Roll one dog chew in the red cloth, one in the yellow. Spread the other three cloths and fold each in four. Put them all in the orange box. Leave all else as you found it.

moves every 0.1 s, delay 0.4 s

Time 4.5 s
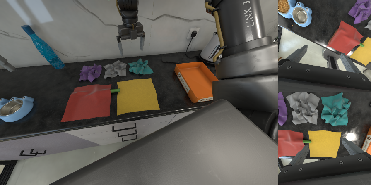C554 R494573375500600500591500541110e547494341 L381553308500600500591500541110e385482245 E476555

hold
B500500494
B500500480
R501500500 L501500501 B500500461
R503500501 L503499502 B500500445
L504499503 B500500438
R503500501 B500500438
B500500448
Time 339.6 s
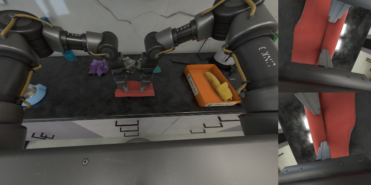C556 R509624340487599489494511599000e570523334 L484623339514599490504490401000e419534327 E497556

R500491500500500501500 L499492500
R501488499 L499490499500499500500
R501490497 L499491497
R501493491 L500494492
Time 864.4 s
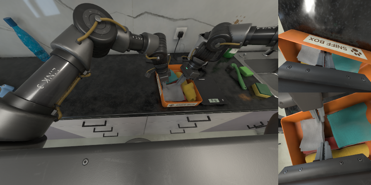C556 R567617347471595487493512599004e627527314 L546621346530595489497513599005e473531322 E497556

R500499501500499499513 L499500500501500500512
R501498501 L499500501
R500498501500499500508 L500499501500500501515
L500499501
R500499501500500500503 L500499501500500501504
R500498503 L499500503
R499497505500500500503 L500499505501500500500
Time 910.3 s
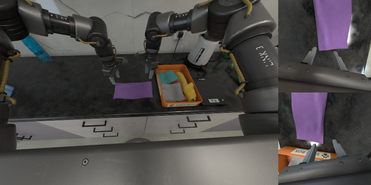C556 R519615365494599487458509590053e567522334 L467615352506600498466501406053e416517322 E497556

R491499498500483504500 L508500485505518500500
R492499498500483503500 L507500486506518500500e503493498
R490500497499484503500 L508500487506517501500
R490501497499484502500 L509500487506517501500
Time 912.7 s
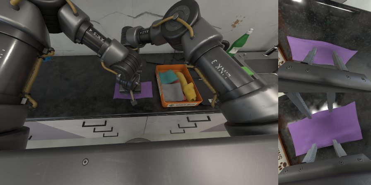C556 R494623356500596471400500500053e535531330 L494623331500596528400500499053e452514323 E497556

hold
R500502500 L500502500
R500505500 L500505500
R500508500 L500508500
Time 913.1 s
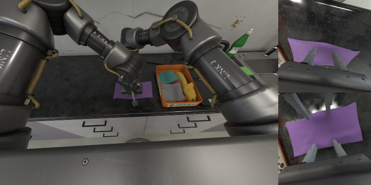C556 R494624355500596471400500499053e535531330 L494624331500596529400500499053e452514323 E497556

R500508500 L500508500501500500500
R500507500500499500500 L500507500
R500506500 L501506500
hold
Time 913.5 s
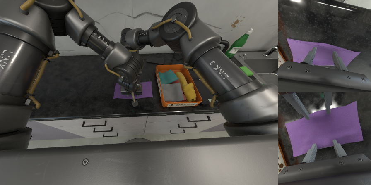C556 R494625356500596471400500500053e535532330 L494625331500596529400500499053e452515323 E497556

hold
hold
hold
R500501499 L500501500
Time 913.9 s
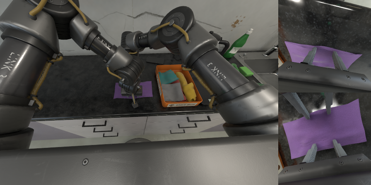C556 R494628356501596471400500499053e534534330 L494628331500596529400500499053e454518324 E497556

R500502499 L500502500
R500504498 L500503501
R500505498 L500503501
R500505498 L500504501
L499504501
R500505499499500500495 L499504501500500500495
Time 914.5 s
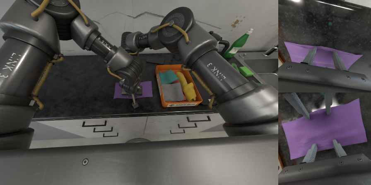C556 R494628355500596471400500499053e535534330 L494628332500596529400500499053e454518324 E497556

hold
hold
L500504501
R500504500499500500494 L500504501499500500494
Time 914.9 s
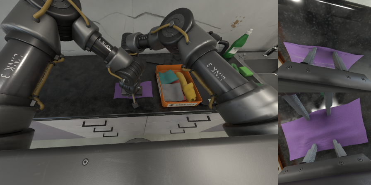C556 R494629356500596471400500499053e535535331 L494629332500595530400500499053e453519325 E497556

hold
hold
R500505500500500500500
R500504500500500500494 L500504501500500500494
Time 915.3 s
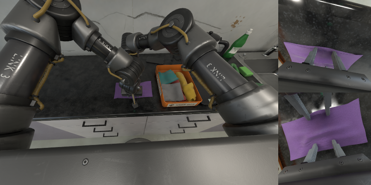C556 R494629355500596471400500499043e535535331 L494629332500595530400500499043e454519325 E497556

hold
hold
hold
R500505500500500500494 L499504501500500500494
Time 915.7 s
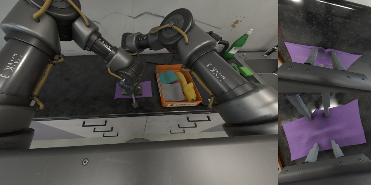C556 R494629355500596471400500499037e535535331 L494629332500596530400500499037e453519325 E497556

hold
R500504500
hold
R500504500499500500494 L499504501499500500495
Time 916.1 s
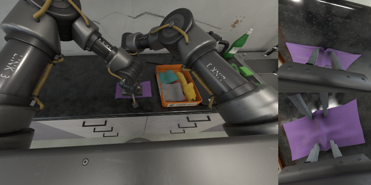C556 R494629355500596471400500499032e535535331 L494629332500595530400500499031e454519325 E497556

R500505500
hold
hold
R500504500500499500494 L500504501500500500494
hold
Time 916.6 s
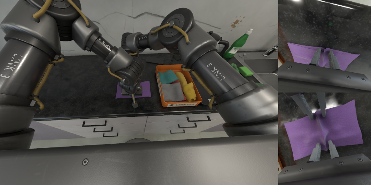C556 R494629355500596471400500499026e535535331 L494629332500595530400500499026e453519325 E497556

hold
R500505500
R500505500500500500494 L500504500499500500494
hold
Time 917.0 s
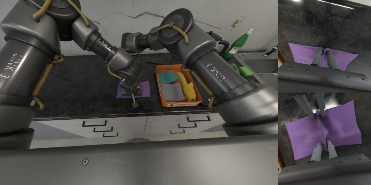C556 R494629355500596471400500499021e535535331 L494629332500595530400500499021e453519325 E497556

hold
R499504500 L499505501
R499504500499500500492 L499505501500500500492
R499504500499500500492 L499504500500500500492
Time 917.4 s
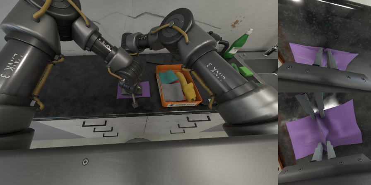C556 R494629355500596471400500499015e535535331 L494629332500596530400500499015e453519325 E497556

R500505500
L500504500499500500495
hold
R500504500 L499505500
hold
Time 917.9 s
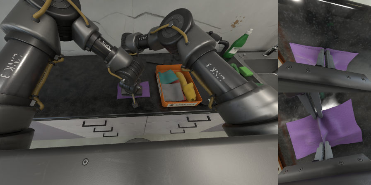C556 R494629355500596471400500499006e534535331 L494629332500595530400500499006e453519325 E497556

hold
R500505500
L499504500
hold
R500504500
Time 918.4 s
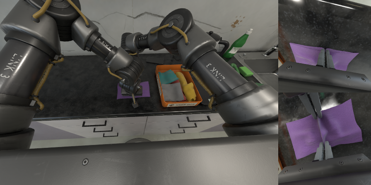C556 R494629355500596471400500499006e534535331 L494629332500596530400500499003e453519325 E497556

hold
L499505501
hold
R500505500 L499504500
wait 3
R500504500 L499505501
hold
hold
R500505500 L499504500
hold
hold
L499505501
R500504500
L499504500
hold
R500505500
L499505501
hold
L499504500
R500504501
hold
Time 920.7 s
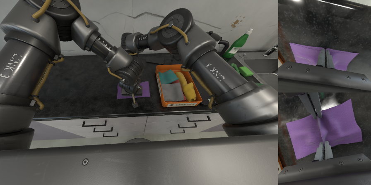C556 R494629355500596471400500499006e534535331 L494629332500596530400500499003e453519325 E497556

R500505500 L499505501
hold
L499504500
hold
R500504500
L499505501
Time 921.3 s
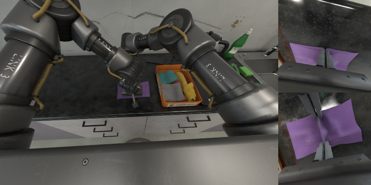C556 R494629355500596471400500499006e534535331 L494629332500596530400500499003e453519325 E497556

hold
L499504500
R500505500
hold
L499505501
hold
L499504500
hold
R500504500
L499505501
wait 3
L499503500
R500502501500499500500 L499502500
R501500501e501503501 L499500501
R501498500500499500495e503503502 L499498500499499501500
R501495500 L500495500
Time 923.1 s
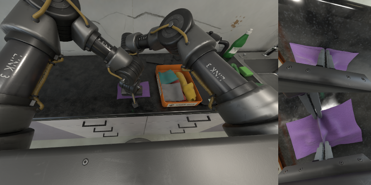C556 R494629355500596471400500499006e534535331 L494629332500596529400500499003e453519325 E497556

R500491500 L500491499
R500487500 L500487499
R500485499 L500485500
R500484500 L500484500
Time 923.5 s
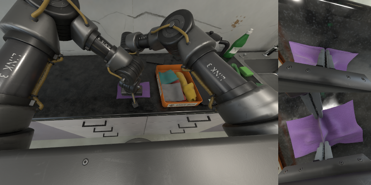C556 R494628355501596470400500498002e535535330 L494628332499596529400500498003e453518324 E497556

R500484500 L500485500
R500487500 L501486500
R500490500 L500489500
R500494500 L500494500
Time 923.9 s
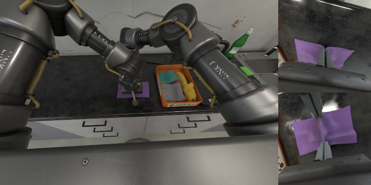C556 R494622355501596471400500498002e535531330 L494622332499596529400500498003e452514323 E497556

hold
hold
hold
hold
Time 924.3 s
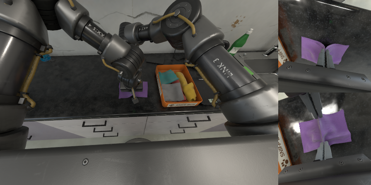C556 R494618355501596471400500498002e535528329 L494618332499596529400500498003e451510322 E497556

R501490499500502500500 L500490498501502500500
R501480498500503500500 L499479497501503500500
R502472497500504500500 L499472497501504500500
R502472495500505500500 L499473496500505500500e490477489
R503475495500507500500 L498476495500507499500
R504479495499509500500 L497479495499509499500
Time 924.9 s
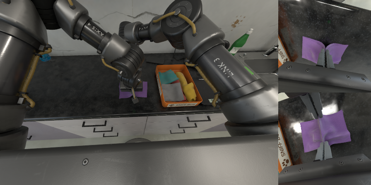C556 R494616355500596471400500499002e537526329 L494616332500596529400500500003e450507320 E497556

R505482493498511500500 L497483494498512500500
R506484491498513500500 L496484494497514500500
R506486490498514500500 L495486493497515500500
R507487491497515500500 L495487493498514499500
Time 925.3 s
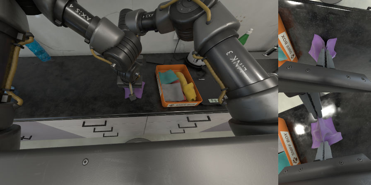C556 R495606353498596471400500507002e542519329 L494605330502595530400500507003e444499317 E497556

R506489492497513499500 L496489494498513500500
R505491494498510499500 L496491496498510500500
R502495496499505500500 L498495498499506500500
R501498499499502500500
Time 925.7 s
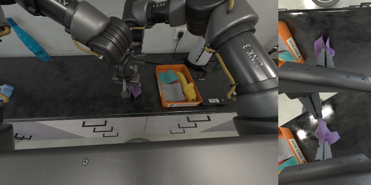C556 R497599350493595469403500524002e551517330 L492599328508596526403501525003e436496314 E497556

R500500500499501500500 L500500499
R500500500
hold
hold
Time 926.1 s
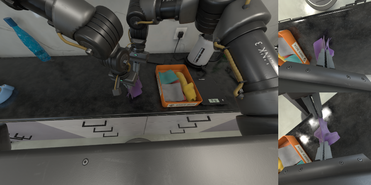C556 R499596348490594468406502535002e555516331 L491596326511597523407502536003e432495313 E497556

hold
hold
hold
hold
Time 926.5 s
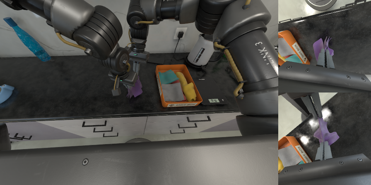C556 R499596348490594467407502536002e555517331 L491596326511597523407502536003e432495313 E497556

hold
hold
hold
hold
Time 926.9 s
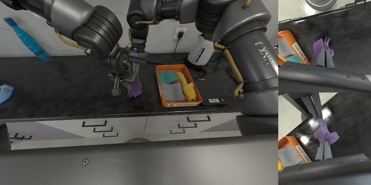C556 R499596348490594467407502536002e555517331 L491596326511597523407502536003e432495313 E497556

hold
R502499495500504499500 L499499497498505500500
R504498490499509499500e516497501 L498498494497510499500
R505498485498513499500e524498502 L496498492496514499500
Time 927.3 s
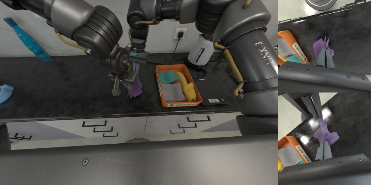C556 R499596348490594468407502536002e555517331 L491596326511597523407502536003e432495313 E497556

R505497484497515499500e526499502 L496498491496516498500
R506497482497516499500 L495497490496517498500
R507497482496517498500 L495497490496518498500e479502497
R507497480496517498500 L494497489496519498500e480502496
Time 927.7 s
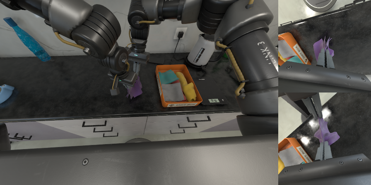C556 R500596345488594468410503542002e560516331 L490596325513597520410503544003e428496313 E497556

R507497479495517498500 L495497489496519497500
R507497478495517498500 L495497487496518496500
R506498478495517497500 L496498487496518496500
R505498478495516497500 L496498487496518497500
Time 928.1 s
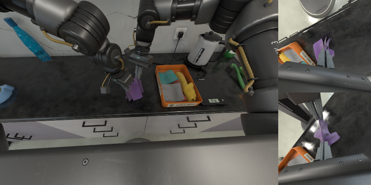C556 R502595339483593467421507561002e571518333 L488595321519598511423508563003e420497313 E497556

R505499478495515497500 L497499487496517497500
R505500477495514497500 L498499486496516497500
R504500475496513496500 L499500485496515497500
R503500474496513496500 L499500484495514497500
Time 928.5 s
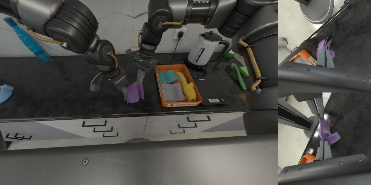C556 R505594330478592466437514577002e580522333 L486594316525597500441515579003e412499312 E497556

R503500473495513496500 L499501482495514496500
R503501472495513496500 L499501482496514496500e494506501
R503501471495512496500 L499501482496514496500e495504500
R503501471495511496500 L500501481495513496500
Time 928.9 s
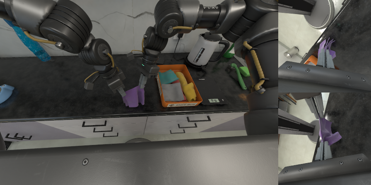C556 R506594321476591465453521586002e585526333 L486594311527596490460521589003e408502312 E497556

R503502471495510497500e505505500 L500501480495512496500
R502502472495509497500 L500502480495511496500
R503503473496508497500 L500503480495510496500
R502505473496507497500 L501505480495508497500
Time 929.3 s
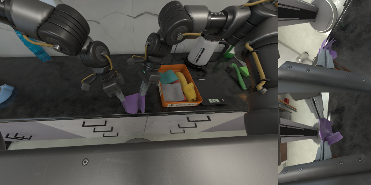C556 R508594310475590464470528591002e588529334 L485594304529593479478528593003e406504313 E497556

R502507474495506497500 L501507480495507497500
R501510475494504498500 L501510480495506498500
R501512478495503498500 L501513481495505498500
R501514480495501499500 L501514482495503499500
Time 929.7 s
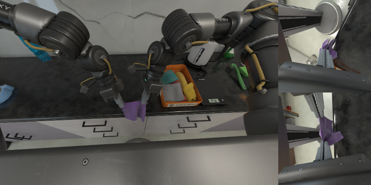C556 R509596299474589462482534592002e589531334 L485595296531590468493535593003e405508314 E497556

R501515484495500499500 L500514484495502499500
R501515488496500500500 L500514488496501499500e503514506
R501516492497500500500 L500516491496500499500e503515506
R501518496498500500500 L501518496498500500500
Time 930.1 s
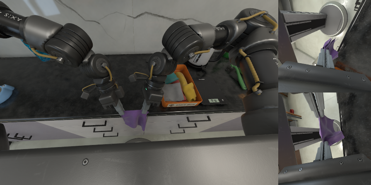C556 R509600290474587458489541591002e587537335 L486600288530587460501541591003e406514318 E497556

R500521499 L500521499
R500522502 L500522502
R500523503 L499523503
R500520503 L500521503
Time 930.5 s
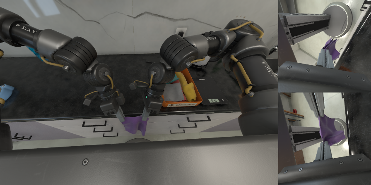C556 R509606285475585453488545588002e587544336 L486606284531584455502546589003e407520320 E497556

R500517503 L500517502
R500510502 L500510502
hold
hold
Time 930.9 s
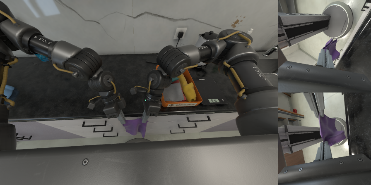C556 R509614286475584452488546588002e586551336 L486614285531584455503547588003e409527323 E497556

hold
hold
hold
L500499500
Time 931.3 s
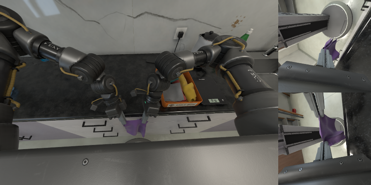C556 R509618287475584453488546588002e586553336 L486618285530584455502546589003e409530324 E497556

hold
hold
hold
hold
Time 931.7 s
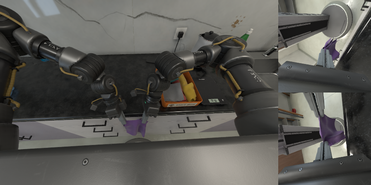C556 R509618287475584453488546588002e586553336 L486618285530584455502546589003e409529324 E497556

hold
R499502503 L499502503
R498503506 L498503506
R496505508501500500500 L496505508501500500500
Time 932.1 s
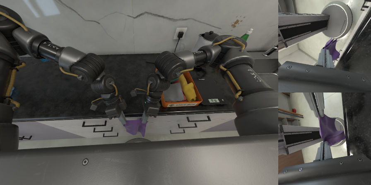C556 R509618287475584453488546588002e586553336 L486617285530584455502546589003e409529324 E497556

R496505509 L496506510
R495505510 L495506510502500500500
R495505511501501500500e497498501 L495506511
R495505511502501500500 L495506511502500500500
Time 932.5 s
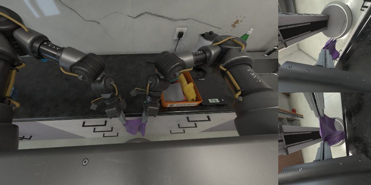C556 R509619288475584453488546588002e586553336 L485618287530584455502546589003e408530324 E497556

R494504511 L495505511502500500500e496498499
R494503511502500500500 L494504511e498496498
R493503511502500500500 L494503511502500500500e496496498
R493503511502500500500 L493503511502499500500
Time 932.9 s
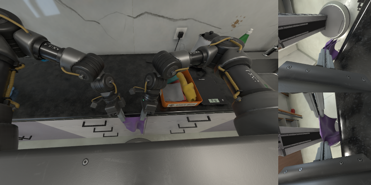C556 R507621292474585454489545589002e584553336 L484620291531585457502545589003e407531323 E497556

R492503512502501500500 L492502512503499500500
R492502512503501500500 L492502512503500501500
R492502512503501500500 L492502512503500501500
R494501513503500500500 L493502513503500500500
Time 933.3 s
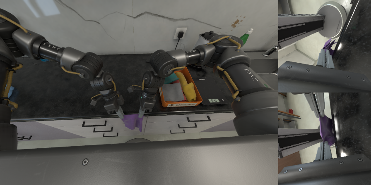C556 R504622296474586456489542590002e582553337 L481622295531586459502542591003e405530322 E497556

R495502514503500501500 L494502514503500500500
R495501515503501501500 L495501515503500500500
R495501516503501500500 L496501516503499500500
R496500518504501500500 L496500518503499500500
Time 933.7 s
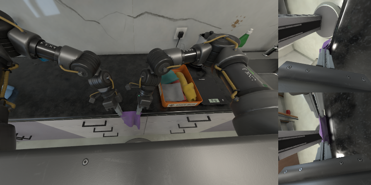C556 R501623301474588459489539591002e580552337 L478623300530588463501539592003e403529321 E497556

R496500519504500500500 L496500519504500501500
R497501520504501500500 L496500520504500501500
R497501521504501500500 L497500520504500500500
R497501521504501500500 L497500521504499500500
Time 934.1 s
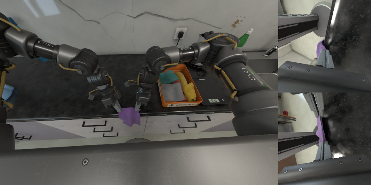C556 R499623307473589463490535593002e578551337 L476624306531589466500535594003e401529320 E497556

R497500521504501500500 L497501521504499500500
R497500520504501500500 L498501521504499500500
R498500521504500500500 L499501520504500500500e505496501
R499500521504500500500 L499500521504500501500
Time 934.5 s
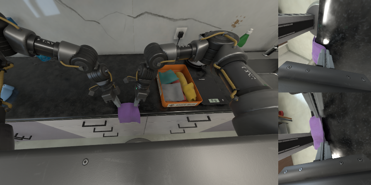C556 R498624315473591468490531595002e577549337 L475624314530591471500531595003e401528320 E497556

R499500521505501500500 L499500522505500501500
R499501522505501500500 L499500522505499500500
R499501523505501500500e497492500 L499500522505499500500
R499500522504501500500 L498501522504499500500
